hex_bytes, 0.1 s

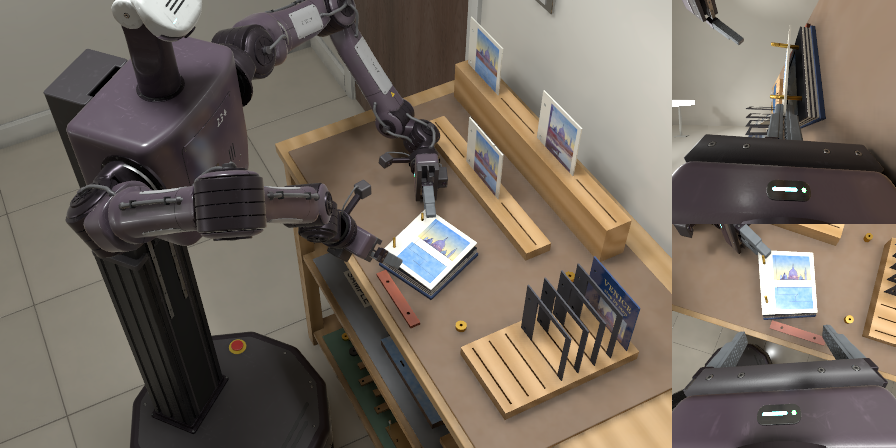R -11 1345 1138, 44 83 35, 72 -9 -68, 110. L 114 1438 1307, 3 13 -99, -2 99 13, 2. Base. Camera 1498, -4 74 67, 100 6 0

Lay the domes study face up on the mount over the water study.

800800800800800800000802801804800800800D0C800800800
